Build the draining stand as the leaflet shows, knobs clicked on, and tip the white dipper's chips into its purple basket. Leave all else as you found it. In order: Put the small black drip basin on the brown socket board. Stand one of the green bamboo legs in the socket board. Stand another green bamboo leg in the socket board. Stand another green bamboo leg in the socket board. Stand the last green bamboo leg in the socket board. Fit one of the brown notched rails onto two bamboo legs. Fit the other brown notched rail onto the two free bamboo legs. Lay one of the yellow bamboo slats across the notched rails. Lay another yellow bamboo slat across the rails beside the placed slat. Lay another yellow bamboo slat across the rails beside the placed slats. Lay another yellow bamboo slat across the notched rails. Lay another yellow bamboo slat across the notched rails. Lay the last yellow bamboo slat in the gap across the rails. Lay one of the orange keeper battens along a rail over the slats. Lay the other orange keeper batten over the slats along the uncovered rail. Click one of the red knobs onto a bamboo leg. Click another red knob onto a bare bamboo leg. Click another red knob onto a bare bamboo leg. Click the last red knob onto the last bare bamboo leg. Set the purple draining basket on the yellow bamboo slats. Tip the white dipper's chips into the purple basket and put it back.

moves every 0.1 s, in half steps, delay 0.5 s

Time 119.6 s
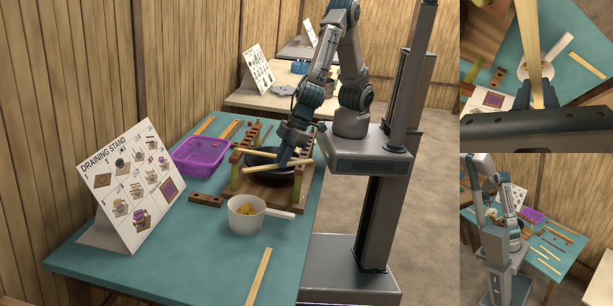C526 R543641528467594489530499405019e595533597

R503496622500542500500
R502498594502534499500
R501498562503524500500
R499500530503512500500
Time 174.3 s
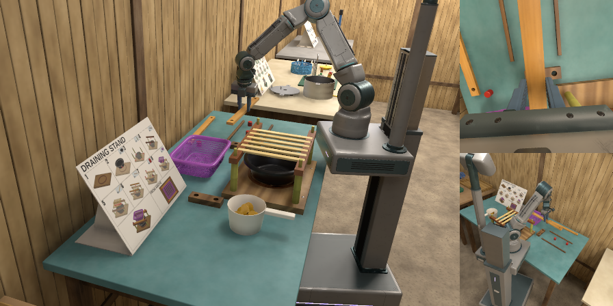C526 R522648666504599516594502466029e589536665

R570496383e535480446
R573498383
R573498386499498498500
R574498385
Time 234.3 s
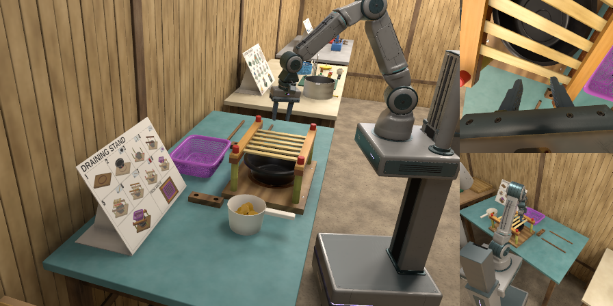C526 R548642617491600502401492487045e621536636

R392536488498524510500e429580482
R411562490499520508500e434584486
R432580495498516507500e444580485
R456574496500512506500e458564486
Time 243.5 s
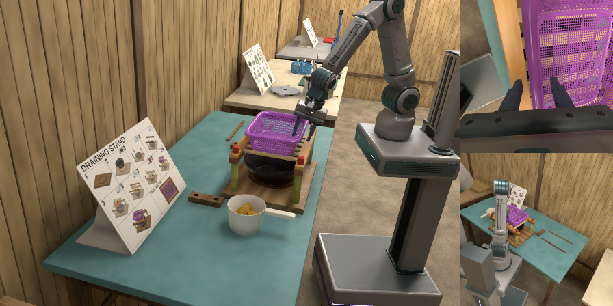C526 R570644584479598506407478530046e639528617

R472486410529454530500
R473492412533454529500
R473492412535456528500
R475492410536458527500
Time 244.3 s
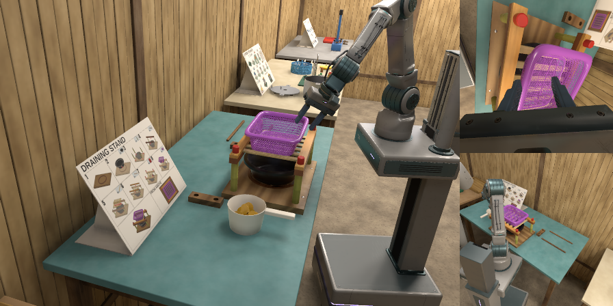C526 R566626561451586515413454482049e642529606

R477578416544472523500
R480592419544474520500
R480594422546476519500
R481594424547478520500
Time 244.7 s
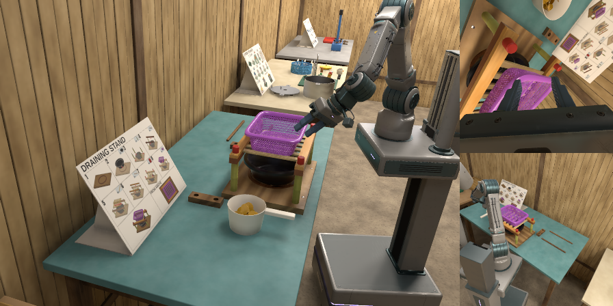C526 R560627542432570521432450446049e635537591

R481594424548482519500
R482592425547486517500
R483584432543488516500
R488564450533490514500
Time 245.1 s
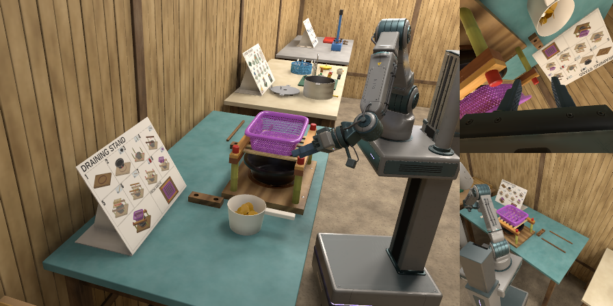C526 R556643525418551526452463420049e629557568

R491542468524494509500
R495520486
hold
hold
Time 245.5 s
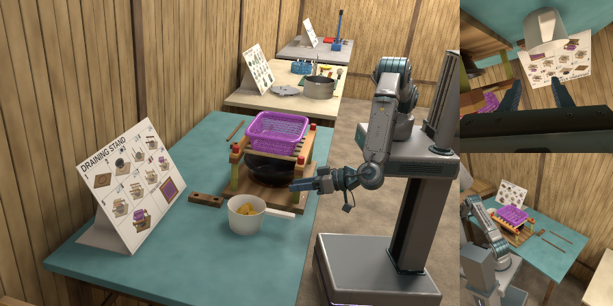C526 R552662510409531529466487407049e629586550

hold
hold
hold
R498500501
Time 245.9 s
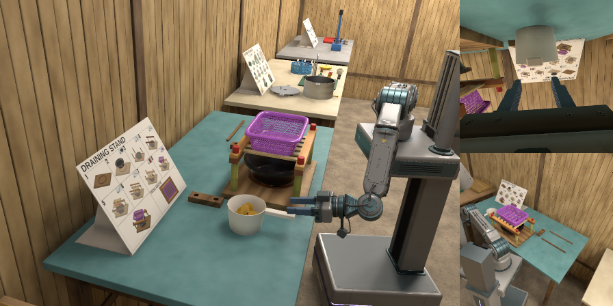C526 R551669503407522530470499405049e630597546

hold
R498500501
R498500501
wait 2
R498516501
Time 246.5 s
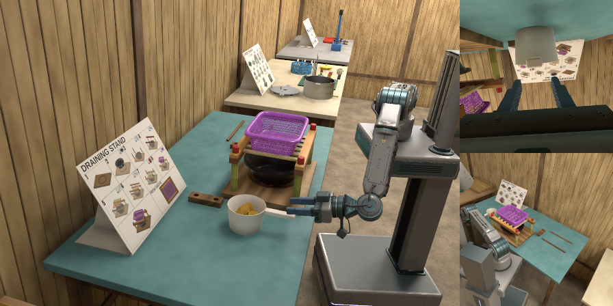C526 R550669504407522529470499405049e630597546

R493532504
R480544507500498500500
R464540510
R457530514
R457518514
R465508512
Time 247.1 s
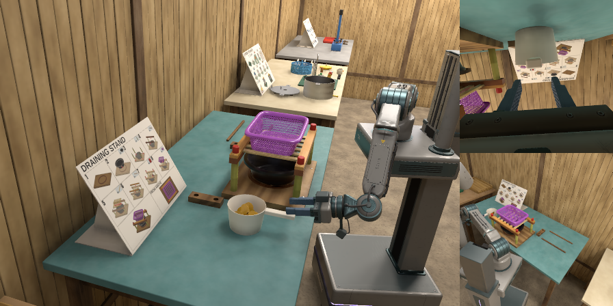C526 R550672504407522529470499405049e630599546

R475506508
R487502503
hold
hold
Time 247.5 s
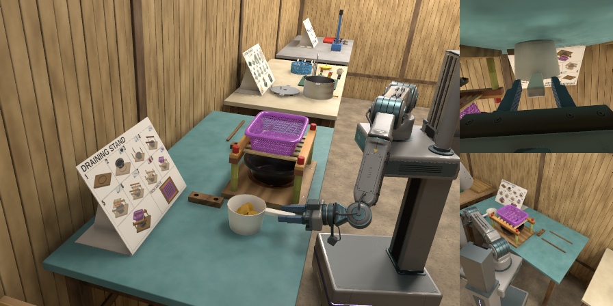C526 R543679506407522529470498405049e626606547

hold
hold
hold
R502500499
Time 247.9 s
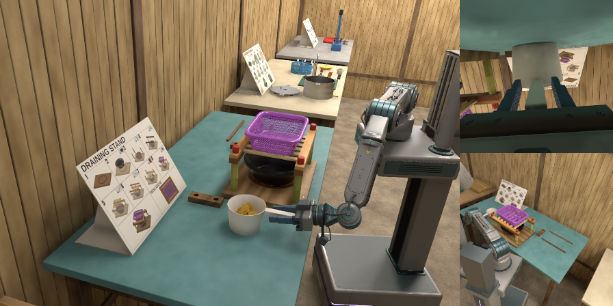C526 R538680508407522529470498405049e624607548

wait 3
R501500502502500499460
R501500502502500499460
R500498500500500500472
hold
R500496500
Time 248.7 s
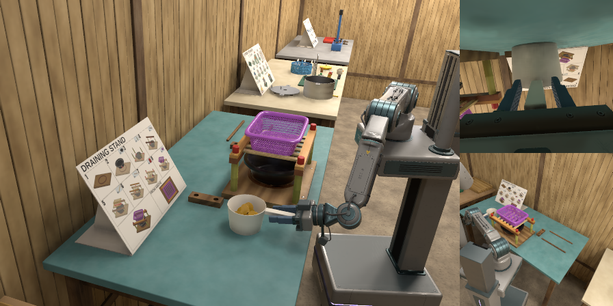C526 R538680507407522529470498405049e624607548

R501476504
R502450506e495456507
R505424514501502502500
R508414525
R513410534500504503500
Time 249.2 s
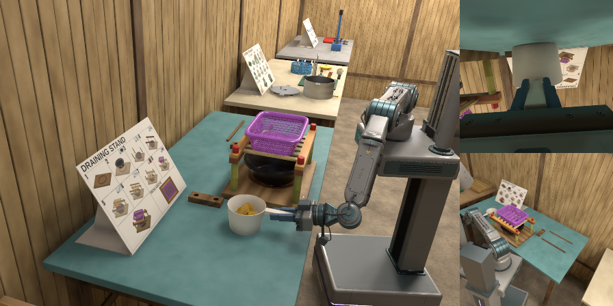C526 R539680507407523529470499405022e624607548

R516410537
R516412539500504500500
R516410539500504500500
R516412539501506502500
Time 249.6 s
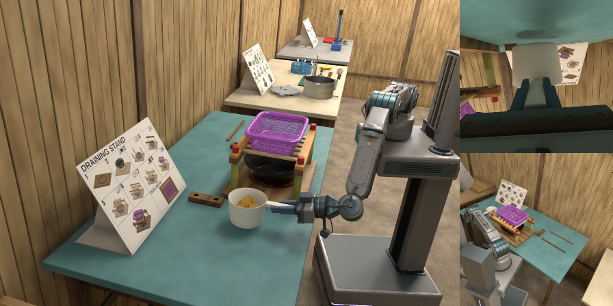C526 R539669509407522529470499405022e625594550

R516412539
R516412539501504502500e514428541
R514410541500504500500
R514412541500506500500
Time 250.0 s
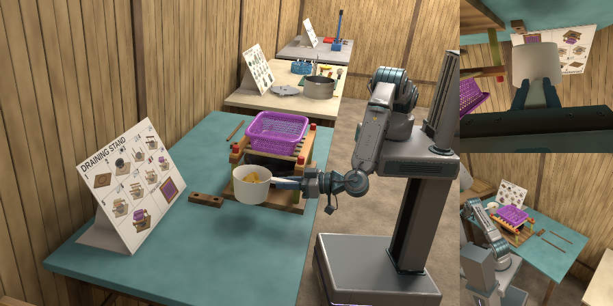C526 R542651516408523531468499405022e628575556

R516416542
R521424551500506503500
R525436566500506503500
R530460577501508502500
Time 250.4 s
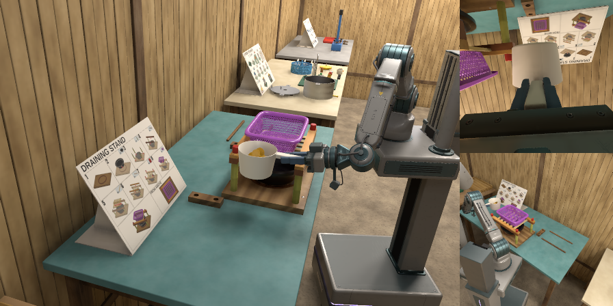C526 R546633524408522533466499406022e631560564

R535480586501508502500
R536494590500510500500
R536498590500510500500
R535498592501510502500
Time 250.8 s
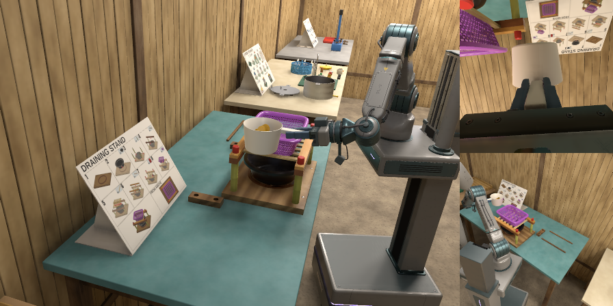C526 R549617534409522536463499407022e637547574

R535500592501510502500
R538500592500510500500
R538500592500510500500
R539498596507510496500
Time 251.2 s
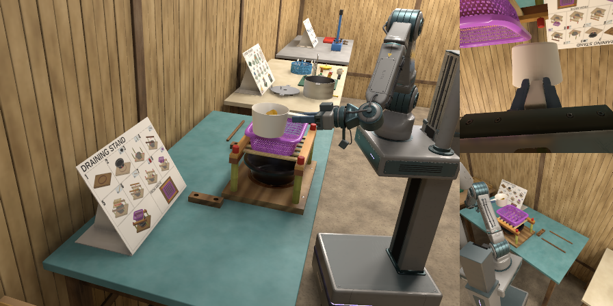C526 R556613551412522541458499409022e641539583

R539496596516508491500
R534492579525506486500
R526488557531506484500
R515484532534504481500
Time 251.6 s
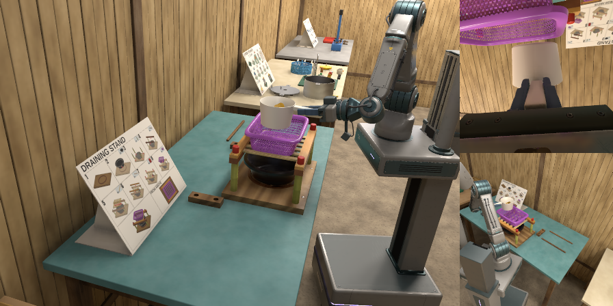C526 R564613570414522547452499412022e646533591

R509484519534502478500
R506484510534500478500
R505488506534500481500
R504488505534500481500
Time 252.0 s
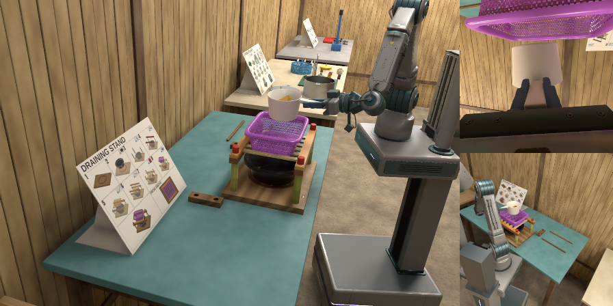C526 R571612588418521553448514415022e650528599

R503490503532500482500
R501494502527500485500
R500498500519500489500
R500498500
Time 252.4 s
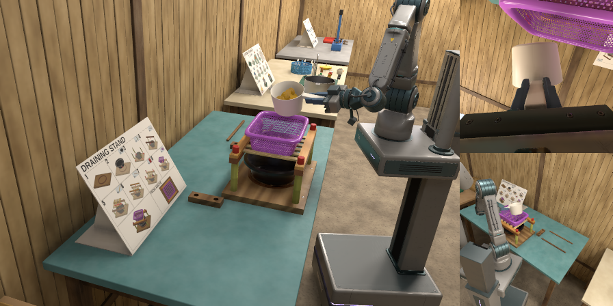C526 R573609592422520559452541423022e651528600

hold
hold
hold
hold
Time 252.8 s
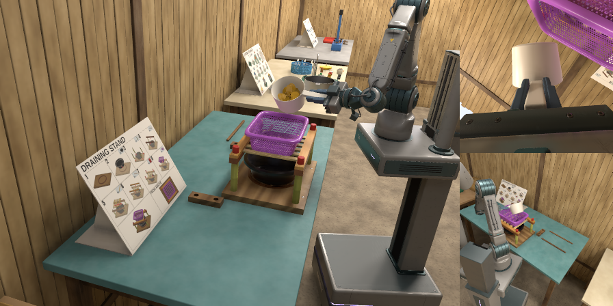C526 R573608592424517563458561433022e650528599

R500498503509500495500
R500498503516500491500
R498500501525500486500
R500502500531500481500
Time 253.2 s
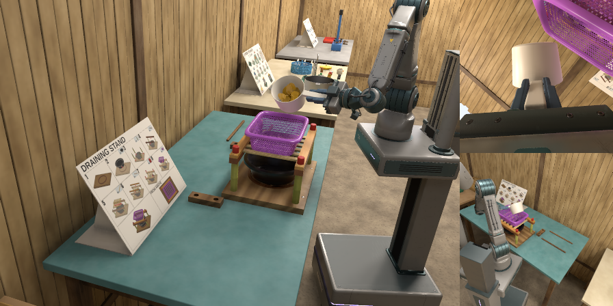C526 R573607592424517563459564434022e650528599

R499504498534500478500
R499506498535500480500
R497508497535500480500
R497512497535500480500
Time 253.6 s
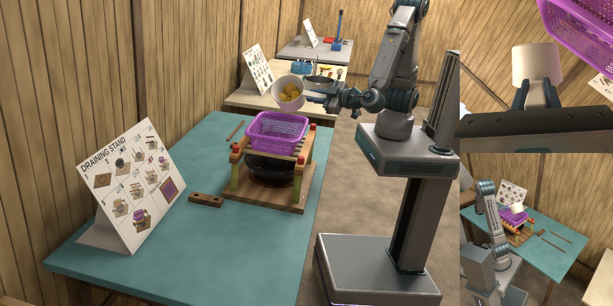C526 R573607592425515564462570439022e649529598

R497512497534500478500
R497516497534500478500
R496524495533500480500
R496532495531500481500
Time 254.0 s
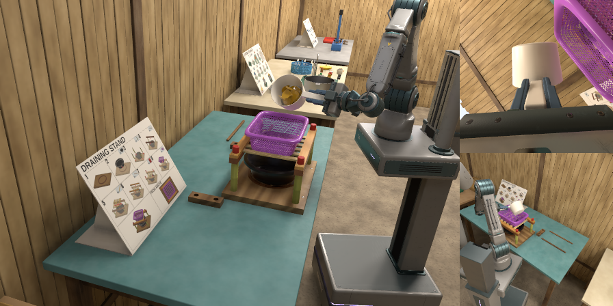C526 R573609592427511567474587458022e646531594

R496526495533500480500
R498514494535500480500
R496508493535500480500
R494508490535500480500
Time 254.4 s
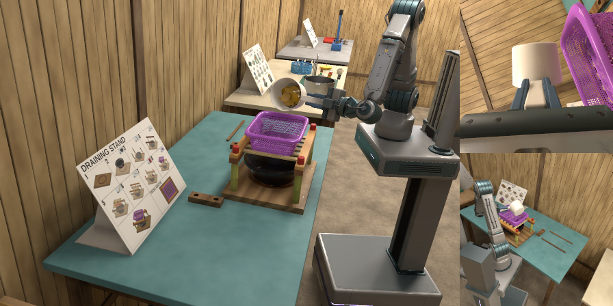C526 R573612591428506569489597480022e642535589

R492508488534500478500
R490508485534500478500
R488510484534500478500
R488512484535500480500
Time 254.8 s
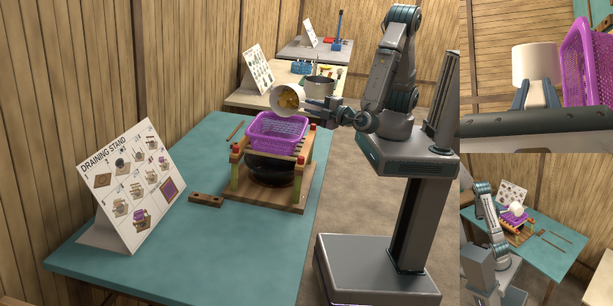C526 R572616590428500569503600504021e639540583

R491514484534500481500
R491512484531500481500
R492510488525500483500
R493506492519500489500
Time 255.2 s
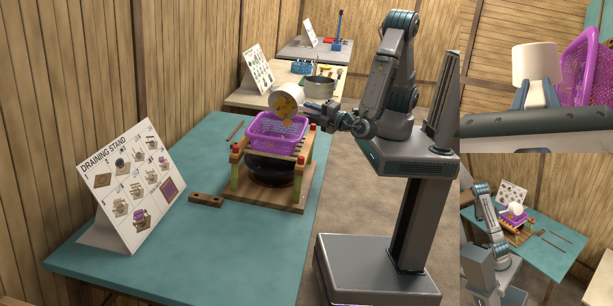C526 R570618587427494569519594528021e636544579

hold
hold
R500498500500500500500
hold
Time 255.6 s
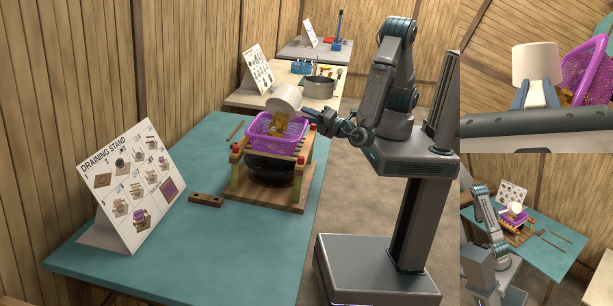C526 R568621584426489567532582548021e634548575

hold
hold
hold
hold
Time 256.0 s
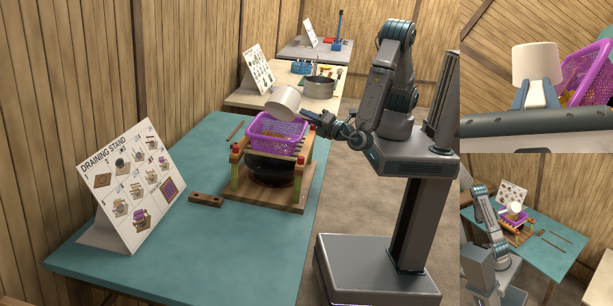C526 R567621584426488566534578553021e633549574

R504496505490500506500
R508492512478500514500
R511486519464500523500
R514482525454500529500
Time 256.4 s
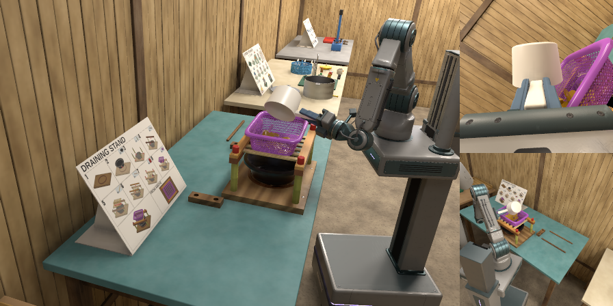C526 R567621583426488566534577553021e633549574

R515480527447500533500
R517482525445500535500
R513484521445500535500
R508482515445500535500
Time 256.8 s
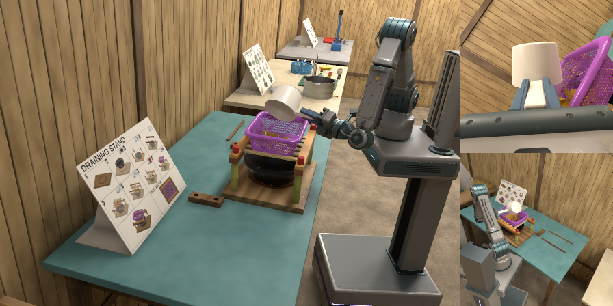C526 R568620585427490567529585545021e635546577

R506470513447500533500
R506462510450500533500
R507464508450500533500
R504474507448500535500
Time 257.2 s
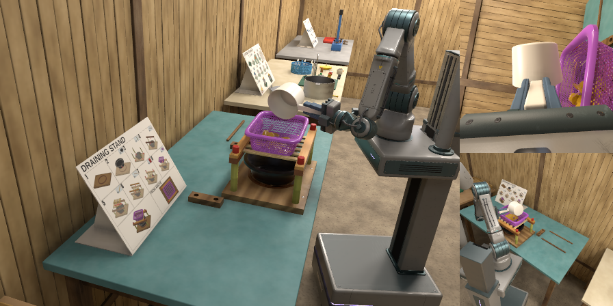C526 R571617590428499569508599510021e639539584

R502484506445500535500
R503492503445500535500
R499498496445498535500
R495502488447498536500
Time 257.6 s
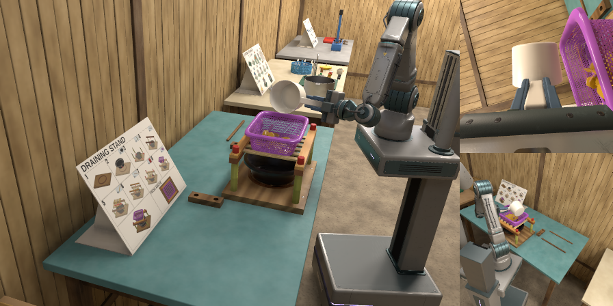C526 R573611592427508568484595472021e645532593

R489508478444498536500
R481512460444496536500
R471514433445494535500
R461516407450492531500
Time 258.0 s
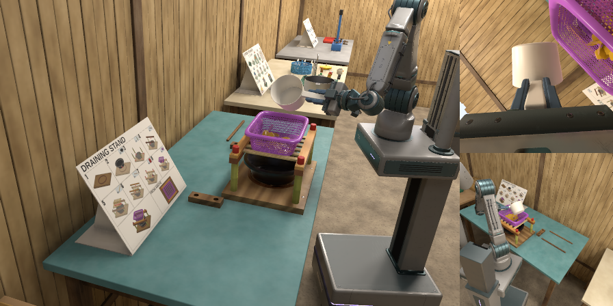C526 R573608593425516564463571440021e649529599

R453518385459490523500
R447514376472488517500
R446508372484488509500
R447504369493488504500
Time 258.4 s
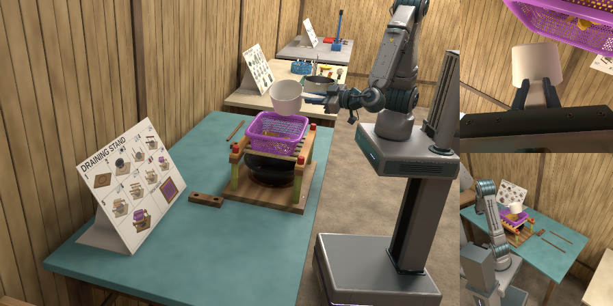C526 R570609587419520556451531418021e649529597

R447506369498486501500
R449514372501486502500
R457546389501488502500
R464582407500490500500
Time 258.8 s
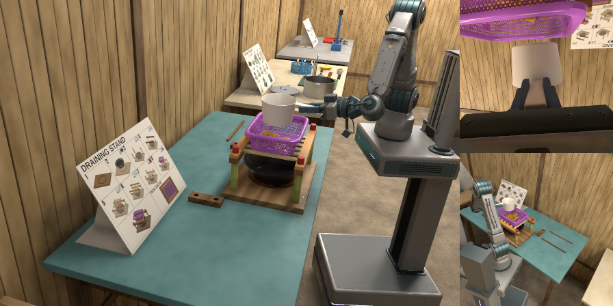C526 R561613563413521545454501411021e642537586

R470610426500492500500
R473620436502492499500
R477624443503492500500
R477626443
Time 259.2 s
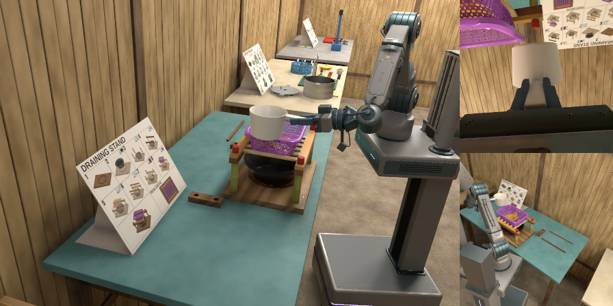C526 R550615537410521537462499408021e635549573

R477626443500494500500
R477624446500494500500
R482618458500494500500
R486612469
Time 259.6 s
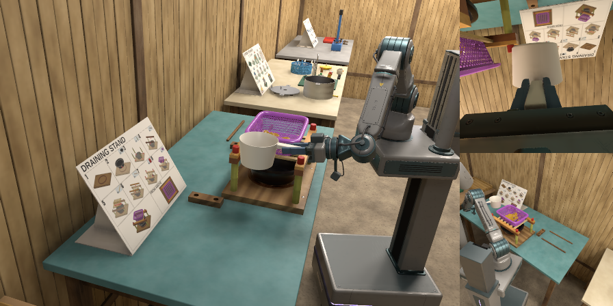C526 R544637522408522533466499406021e628569559

R493584482502496499500
R498554494
R500528500
R501520502
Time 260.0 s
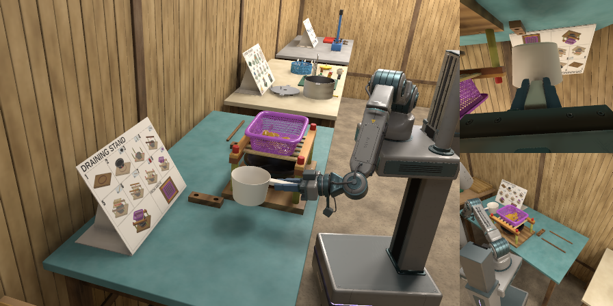C526 R539663511407521530469498405021e624594550

hold
hold
hold
R498500501500500500525
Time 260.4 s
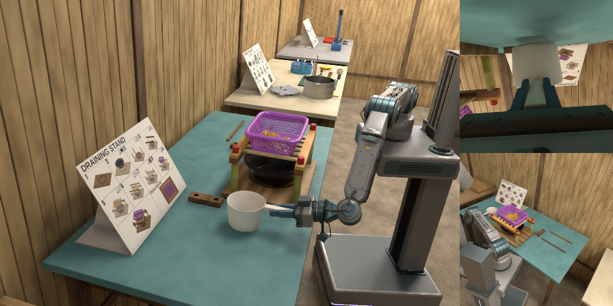C526 R538678508407522528471499404021e624606548

hold
hold
hold
R503498500
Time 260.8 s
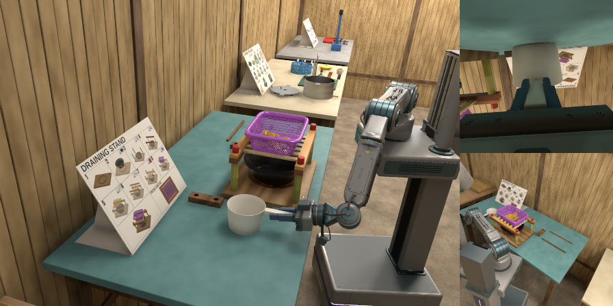C526 R538680508407522528471499404021e624607548

R520496496
R539490490
R555472484
R558454481
R545428485e518436503
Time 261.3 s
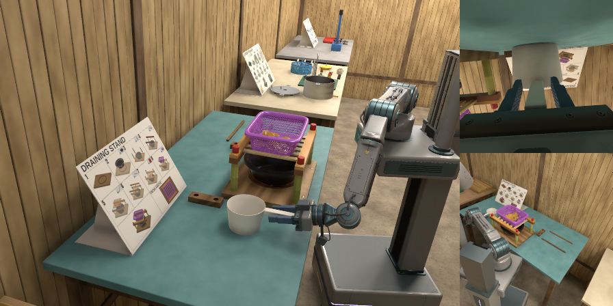C526 R538680508407522528471499404046e624607548

R527410492
R511400498
R510404499
R509426498
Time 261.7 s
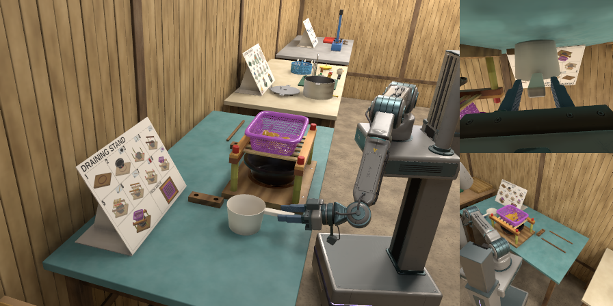C526 R548675505406522528471499404046e629601546

R504450499
R502476499
hold
hold
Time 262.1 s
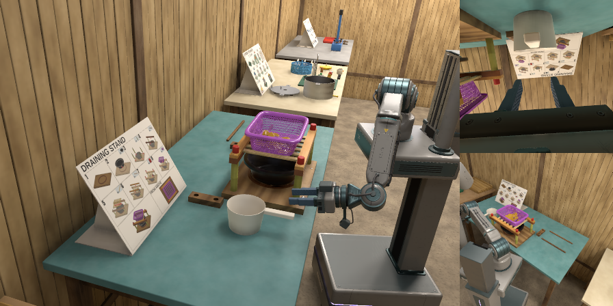C526 R552656503406522528471499404046e631585549

hold
hold
hold
hold
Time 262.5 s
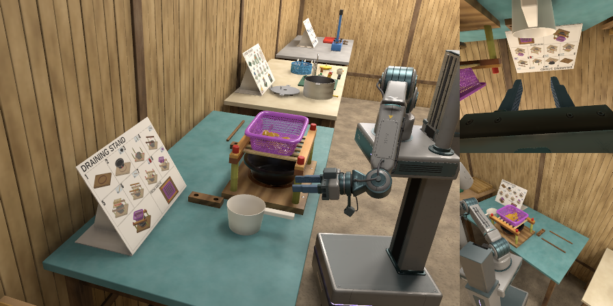C526 R553649503406522528471499404046e632581550

hold
hold
hold
hold
